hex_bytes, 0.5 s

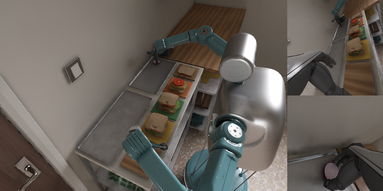R 64 845 1205, 0 100 0, -8 0 100, 53, tips 15 13 125, 21 81 126, 4 81 125. L -50 672 378, 0 100 0, 24 0 -97, 84, tips 15 3 124, 21 -96 125, 4 -96 125. Base. Camera 864, -3 71 70, 100 4 0

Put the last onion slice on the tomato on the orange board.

7B47326528008008009A57EE80B802800800800800800800800800800800800800220800800800800800800800800800800800800
